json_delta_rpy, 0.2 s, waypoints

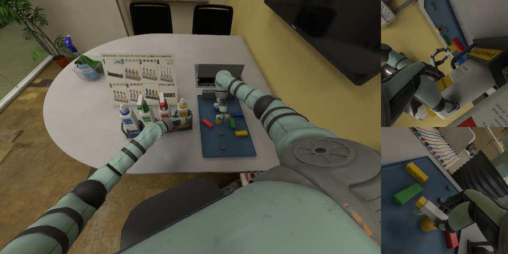R 444 -393 65, 0 0 -100, -93 38 0, 15, tips 12 25 105, 20 51 106, 5 53 105. L 505 -182 125, 83 -50 -25, 52 86 0, 50, tips 12 -8 105, 17 -71 105, 2 -71 105. Base. Head -24 53. Camera 104 -32 649, 49 -24 -84, -40 -92 3

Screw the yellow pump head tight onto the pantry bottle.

{"right": {"position": {"x": 0.3, "y": 1.6, "z": 4.4}, "rotation": {"roll": 0.0, "pitch": 0.0, "yaw": -0.5}, "grip": 0.00, "thumb": {"thumb_x": 0.9, "thumb_y": 11.2, "thumb_z": -3.3}, "index": {"index_x": -0.9, "index_y": -4.5, "index_z": -1.5}, "middle": {"middle_x": -0.6, "middle_y": -3.6, "middle_z": -1.1}}, "left": {"position": {"x": -0.4, "y": 0.0, "z": -1.2}, "rotation": {"roll": 0.1, "pitch": 0.1, "yaw": -0.1}, "grip": 0.44, "thumb": {"thumb_x": 4.9, "thumb_y": -37.0, "thumb_z": -10.0}, "index": {"index_x": 0.0, "index_y": 24.4, "index_z": -4.7}, "middle": {"middle_x": 0.6, "middle_y": 12.0, "middle_z": -2.0}}, "base": {"forward": 0.1, "left": -0.1, "turn_left": 0.0}}
